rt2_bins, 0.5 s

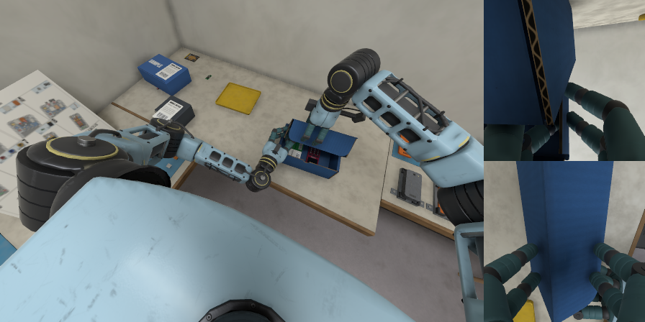R 507 -14 175, 13 2 -99, -99 -11 -13, 58, tips 19 -36 131, 19 39 131, -19 37 131, -19 -36 131. L 508 62 112, 100 -4 -2, 4 99 12, 0, tips 19 5 130, 19 -8 130, -19 -5 130, -19 8 130. Base. Head 29 63. Camera 109 31 601, 40 22 -89, 48 -88 0

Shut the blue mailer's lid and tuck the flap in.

0 125 128 134 126 134 128 127 128 128 128 128 126 128 128 128 128 128 128 128 128 128 128 128 128 128 255 128 137 132 128 106 144 128 113 138 128 149 144 128 128 128 128 128
